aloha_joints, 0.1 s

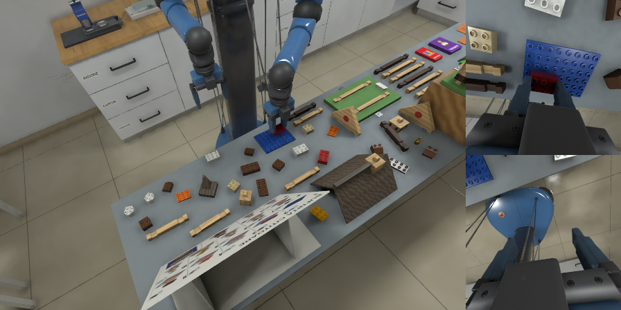R joints -2 -46 140 0 -94 2, 165 -213 152, 0 0 -100, 0 -100 0, 94. L joints -46 -5 94 0 -90 51, 305 -17 44, 0 0 -100, 8 -100 0, 41. Torso joints 747. Base. Camera 864 -355 750, -58 15 -80, 39 92 -11
[-0.802, -0.084, 1.649, 0.001, -1.567, 0.884, 0.43, -0.031, -0.800, 2.437, 0.000, -1.638, 0.031, 1.00, 0.747, 0.000, 0.000, 0.000]

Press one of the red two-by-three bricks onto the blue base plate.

[-0.807, -0.087, 1.639, -0.005, -1.547, 0.889, 0.33, -0.031, -0.800, 2.437, 0.000, -1.637, 0.031, 1.00, 0.747, 0.000, 0.000, 0.000]
